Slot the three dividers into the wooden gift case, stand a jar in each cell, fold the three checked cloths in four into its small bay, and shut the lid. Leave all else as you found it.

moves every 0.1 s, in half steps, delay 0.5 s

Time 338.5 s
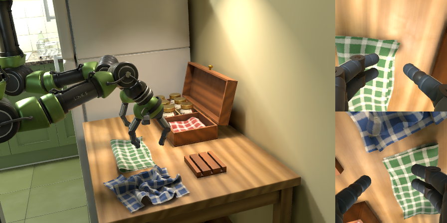C519 R478603491495599514400495495059t500461646i512537647m488537647e389560440 L463608545508600503596492528034t500526646i512475647m488475647e356560548

hold
hold
R496506504500502497500 L494504497497500497500
R493512510501502496500 L494510494494498494500
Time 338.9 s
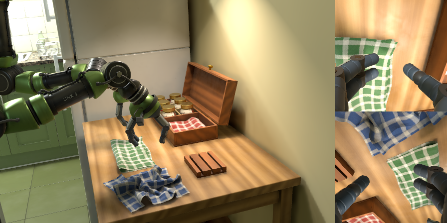C519 R478600487501598521400500506063t500460646i512540647m488540647e384559437 L461606545519598506594480527034t500526646i512475647m488475647e348559550

R489526523504506490500 L491518489490498490500
R485536530505508486500 L488526483486498486500
R482546536507512482500 L486532480483498480500
R481548540508512480500 L484536479480498478500
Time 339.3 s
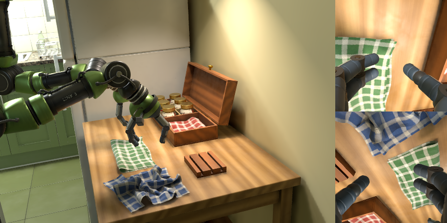C519 R478600486501598521400500506063t500460646i512540647m488540647e384559437 L461606545520598506594479527034t500526646i512475647m488475647e348559550

R481550540508514480500 L484536479480498478500
R482550541508512480500 L486536480481500482500
R483546534507510484500 L490530485486500486500
R486540528505508486500 L494526492491500492500
